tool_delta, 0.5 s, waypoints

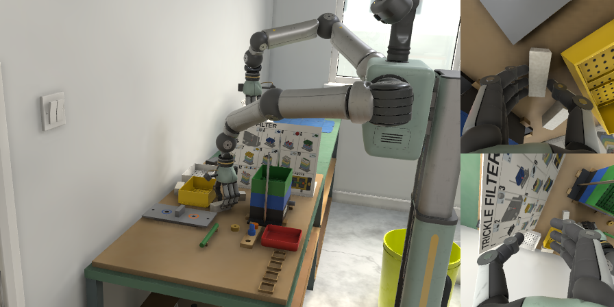R 102 410 1889, 1 100 0, 18 0 -98, 44, tips 0 -32 145, 23 30 147, 0 30 147, -23 30 147. L 4 690 1633, 0 100 0, -59 0 81, 29, tips 0 25 145, 23 -22 147, 0 -22 147, -23 -22 147. Base. Camera 739, 1 29 96, 100 -4 0

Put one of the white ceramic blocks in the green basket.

R500500500500500500501t500500500i500500500m500500500r500501500 L500500492500501500480t500468485i500517494m500517494r500517494 B500500500
